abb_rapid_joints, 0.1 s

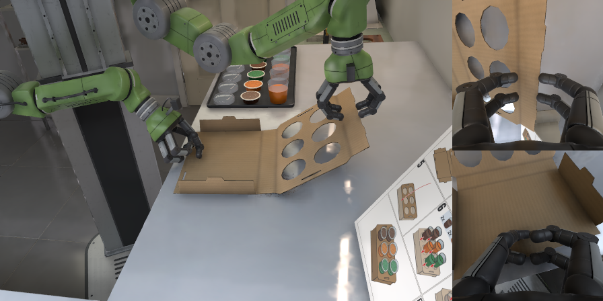R joints -71 -32 50 78 144 64 -81, 297 231 13, 46 54 -70, 76 -65 0, 0, tips 1 -2 144, 18 11 108, -18 11 108, -18 -11 108. L joints 43 15 39 66 116 150 -41, 448 555 118, 6 10 -99, 42 90 12, 29, tips 18 23 131, 18 -22 131, -18 -22 131, -18 23 130. Torso joints 745. Base. Camera 1064 114 545, -80 20 -56, 30 95 -9
T_ROB_R: MoveAbsJ [-71.2,-31.5,50.4,77.8,143.6,64.0,-80.7], vmax, fine, tool0;
T_ROB_R: g_MoveTo 0.0;
T_ROB_R: Set_thumb [0.7,-1.5,143.8];
T_ROB_R: Set_index [18.4,11.2,108.4];
T_ROB_R: Set_middle [-18.4,11.2,108.2];
T_ROB_R: Set_ring [-18.4,-11.3,108.3];
T_ROB_L: MoveAbsJ [43.1,15.1,38.5,66.4,115.8,150.0,-41.0], vmax, fine, tool0;
T_ROB_L: g_MoveTo 29.0;
T_ROB_L: Set_thumb [18.4,23.1,130.5];
T_ROB_L: Set_index [18.4,-21.9,130.7];
T_ROB_L: Set_middle [-18.4,-21.9,130.7];
T_ROB_L: Set_ring [-18.4,22.8,130.3];
Set_torso [744.7];
Set_base [0.0,0.0,0.0];

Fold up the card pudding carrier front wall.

T_ROB_R: MoveAbsJ [-71.2,-31.0,49.8,77.0,143.9,63.7,-80.6], vmax, fine, tool0;
T_ROB_R: g_MoveTo 5.8;
T_ROB_R: Set_thumb [-1.2,-13.4,148.6];
T_ROB_R: Set_index [18.4,11.4,108.6];
T_ROB_R: Set_middle [-18.4,11.3,108.4];
T_ROB_R: Set_ring [-18.4,-11.4,108.2];
T_ROB_L: MoveAbsJ [41.0,5.3,51.4,68.5,107.1,158.4,-47.2], vmax, fine, tool0;
T_ROB_L: g_MoveTo 12.3;
T_ROB_L: Set_thumb [18.4,16.8,128.6];
T_ROB_L: Set_index [18.4,-22.2,131.1];
T_ROB_L: Set_middle [-18.4,-21.7,130.6];
T_ROB_L: Set_ring [-18.4,18.4,129.3];
Set_base [0.0,-0.1,0.0];
